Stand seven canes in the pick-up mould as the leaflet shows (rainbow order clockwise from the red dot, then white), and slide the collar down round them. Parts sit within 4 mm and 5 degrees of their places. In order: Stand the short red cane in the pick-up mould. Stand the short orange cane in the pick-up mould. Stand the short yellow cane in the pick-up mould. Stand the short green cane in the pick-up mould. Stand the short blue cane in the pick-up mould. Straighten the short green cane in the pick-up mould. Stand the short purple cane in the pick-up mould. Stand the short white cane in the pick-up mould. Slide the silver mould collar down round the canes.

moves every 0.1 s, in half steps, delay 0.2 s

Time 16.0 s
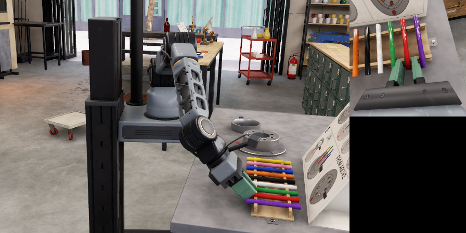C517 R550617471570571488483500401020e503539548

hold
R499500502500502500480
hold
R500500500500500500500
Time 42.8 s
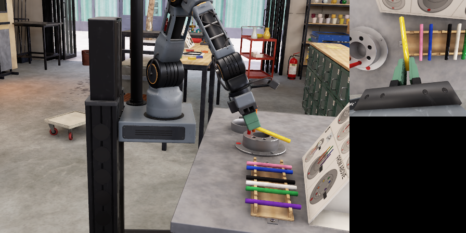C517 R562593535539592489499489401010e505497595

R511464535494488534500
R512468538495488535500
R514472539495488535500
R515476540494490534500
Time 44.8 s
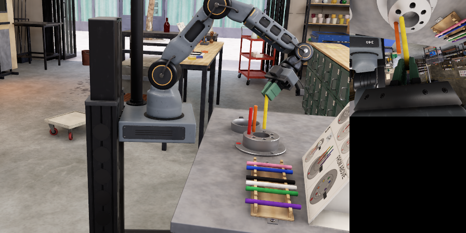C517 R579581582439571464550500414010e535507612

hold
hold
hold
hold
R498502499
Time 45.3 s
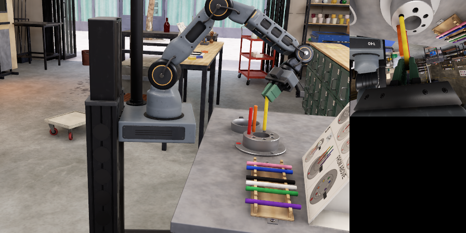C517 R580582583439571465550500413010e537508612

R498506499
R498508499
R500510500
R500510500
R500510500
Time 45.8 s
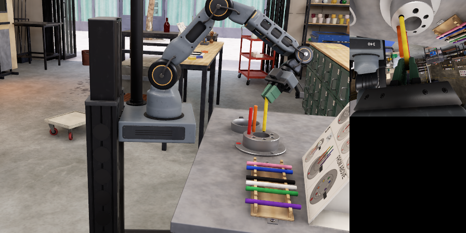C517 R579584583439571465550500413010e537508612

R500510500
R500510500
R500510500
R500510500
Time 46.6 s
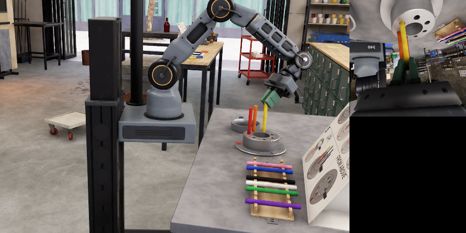C517 R579588583439571465550500413010e539509612

R500510500
R500510500
R500510500
R500510500
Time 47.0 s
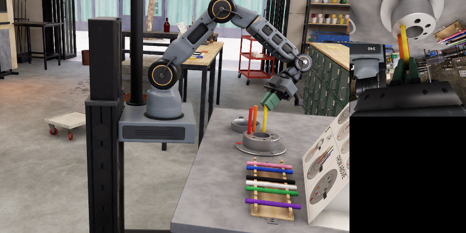C517 R579590583439571465550500413010e540510612

R500510500
R500508500
R500506500
hold
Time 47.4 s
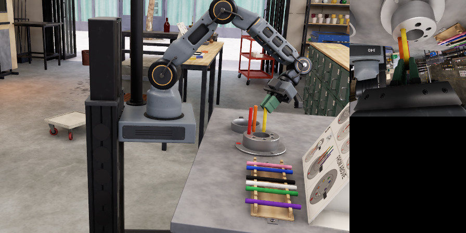C517 R579593583439571464550500413010e541511612

hold
R500500500
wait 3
R500500500500500500510
hold
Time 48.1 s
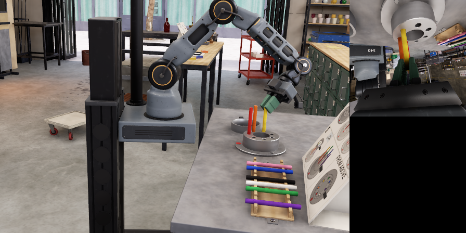C517 R580593583439571464550500413010e541511612

hold
hold
R500492500
R500474500
R496456491502500497500
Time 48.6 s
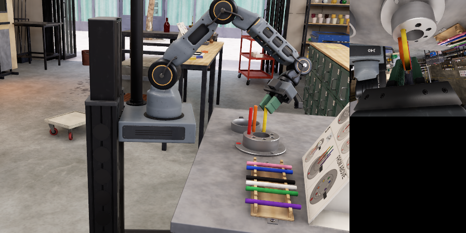C517 R580593583439571464550500413020e541511612

R491446469502502492500
R485450448503506483500
R480470434504510474500
R478490428505510468500
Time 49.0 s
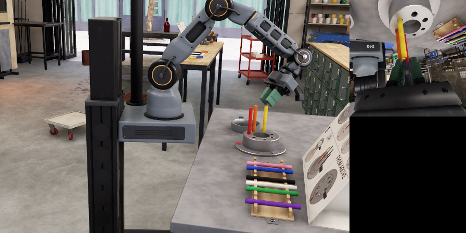C517 R579584580441573465550499413020e536507611

R479502426506510466500
R479508426506512466500
R481512427506512466500
R483514428505512465500
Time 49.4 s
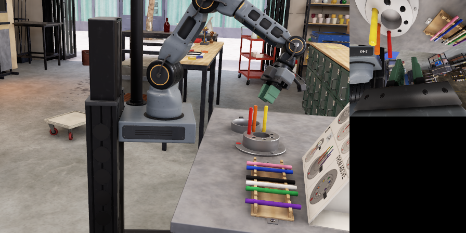C517 R574581565456586473542493409020e525502606

R480516429505512465500
R480518429506512466500
R481520427506512466500
R483522428504510467500
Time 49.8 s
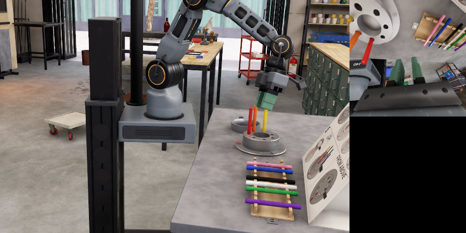C517 R570584549477595480530487406020e518499601

R481522432504510467500
R481522432506512466500
R482524430506512466500
R482524430506512466500
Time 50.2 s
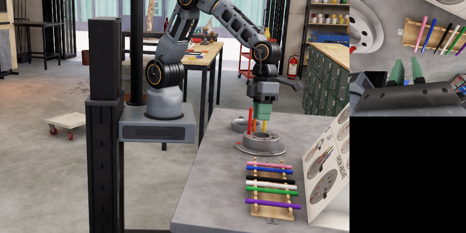C517 R566589533501599485519485403020e514500594

R482526430506512466500
R482526430505512465500
R481526432504512467500
R481524432505512468500
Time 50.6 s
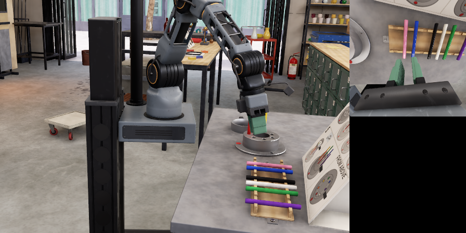C517 R562594518525596490506488401020e511503585

R482526430506512466500
R482528430505512465500
R482528433505512465500
R482530433505512468500
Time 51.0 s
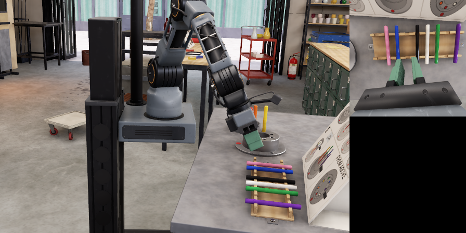C517 R558600503547587490494492400020e508510573

R481534432505510473500
R482534437504506479500
R485532448503504488500
R490526466
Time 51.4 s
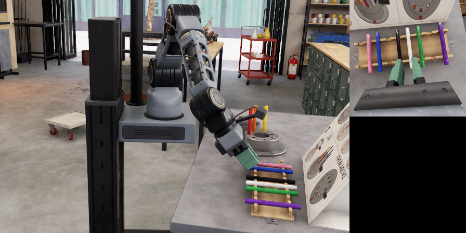C517 R553606487566574488485498401020e504521560

R495514485
hold
hold
hold
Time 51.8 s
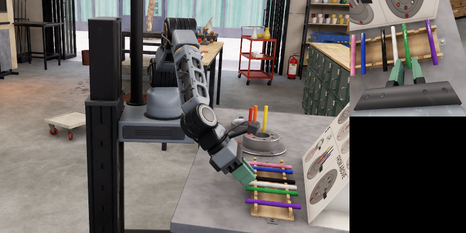C517 R551611479570571488483500401020e503529554

R503510499
R504522500
R504526500
R504524500
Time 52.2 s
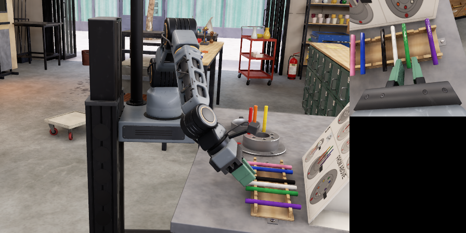C517 R551612479570571488483500401020e503529553

R502520501
R500516500
hold
hold
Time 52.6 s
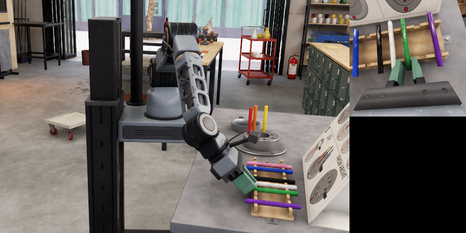C517 R552618479570571488483500401020e504532552

R500500500
R500500500500500500479
hold
hold
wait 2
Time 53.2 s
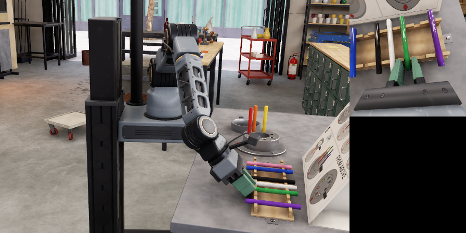C517 R552619479570571488483500401020e504533552

hold
hold
hold
R500490500
R500472500
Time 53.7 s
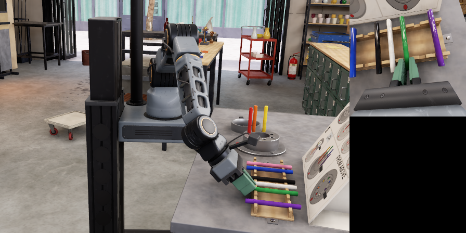C517 R552619479570571488483500401010e504533552

R502450504499500502500
R504432509498498508500
R506422520495492516500
R509422531494488525500
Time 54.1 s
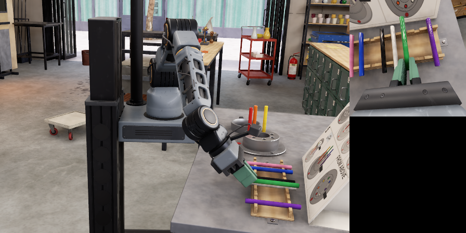C517 R552611480569572488483499401010e504529554

R514430542495488532500
R517436548492488535500
R519446556492486535500
R522454560494486534500
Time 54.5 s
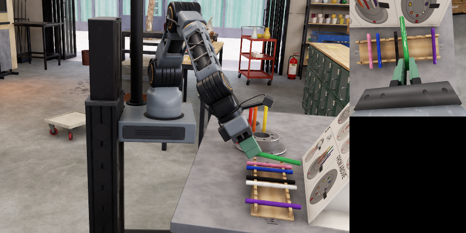C517 R554595487554584489492492401010e506517564

R523460566492486535500
R524466568492486535500
R524470571494486534500
R526476572494486534500
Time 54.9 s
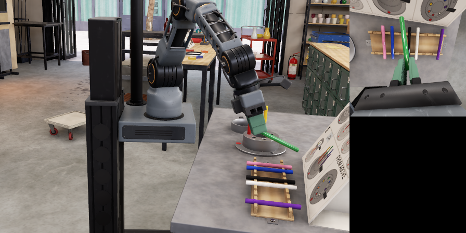C517 R559585501531594488505486401010e509508576

R527480575492486535500
R527484575492486535500
R527486575494486534500
R527490575494486534500
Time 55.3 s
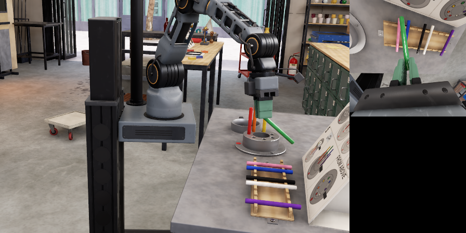C517 R564580517507599484519483403010e513503587

R527492575494486534500
R525494574494486534500
R525496574492486535500
R527498575492486535500
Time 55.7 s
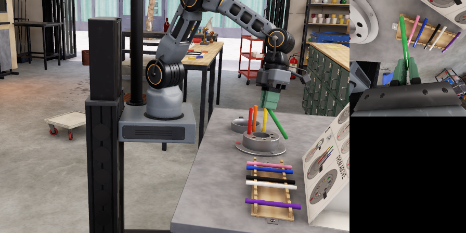C517 R570578533484596478533485407010e517501595

R529500574494488534500
R527502575494488534500
R526504572492486533500
R526506572494486534500
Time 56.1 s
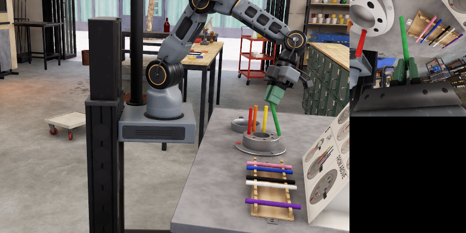C517 R576578550462587470546490412010e524502600

R528508576493488531500
R529512574494492525500
R526516565497494517500
R519518549499498509500
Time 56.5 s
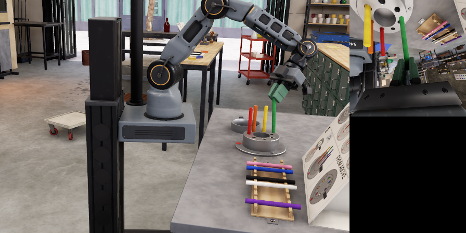C517 R582579566446574461556497417010e534507606

R512514531
R503508514500500500500
hold
R500500500
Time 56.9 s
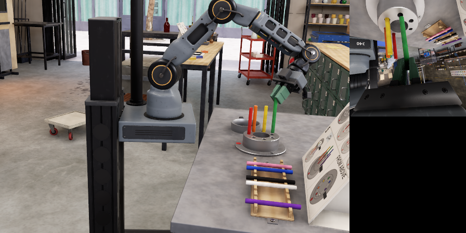C517 R586582576442570459557500418010e540511610

hold
R501502498
R500504500
R500506500
R500508500
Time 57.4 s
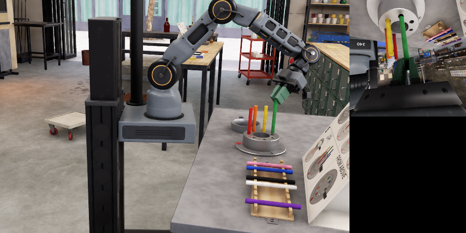C517 R586583576442571459557500418010e540511610

R500510500
R500510500
R500512500
R500510500
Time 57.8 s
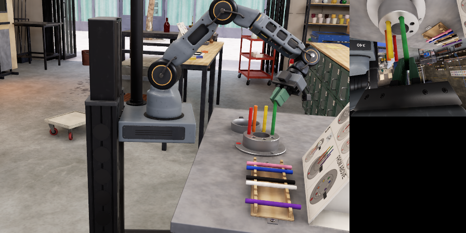C517 R586585576442570459557500418010e541511610

R500510500
R500510500
R500510500
R500510500
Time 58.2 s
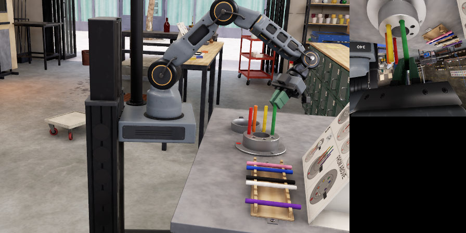C517 R586587576442571459557500418010e541512610

R500510500
R500510500
R500510500
R500510500
